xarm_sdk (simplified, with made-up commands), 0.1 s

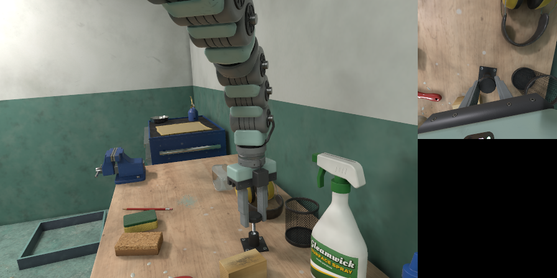R 495 412 77, 0 0 -100, 92 39 0, 40. Base. Camera 379 -201 434, 3 97 -23, 100 -5 -7
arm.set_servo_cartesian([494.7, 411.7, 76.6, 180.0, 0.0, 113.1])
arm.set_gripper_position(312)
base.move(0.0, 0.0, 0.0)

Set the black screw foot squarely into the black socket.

arm.set_servo_cartesian([494.1, 412.5, 73.6, 180.0, 0.0, 113.1])
arm.set_gripper_position(236)
